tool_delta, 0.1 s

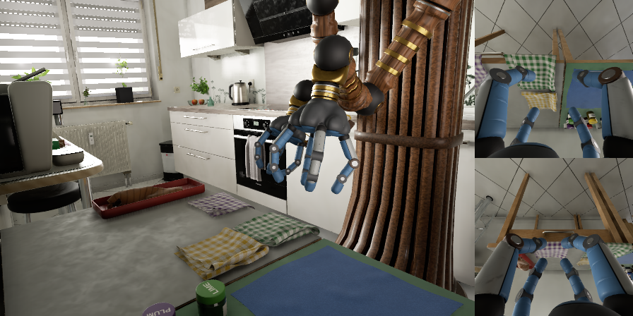R 94 261 1006, -48 81 -34, -5 -41 -91, 48, tips 0 -33 179, 34 0 179, 0 34 179, -33 0 179. L 145 213 689, -24 95 -18, 96 21 -17, 104, tips 0 62 179, 62 0 179, 0 -62 179, -62 0 179. Base. Camera 1100, -1 22 98, 100 5 0

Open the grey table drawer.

R508495515492493500497t500503500i497500499m500497499r503500499 L500500500500500500501t500500500i500500500m500500500r500500500 B500500500
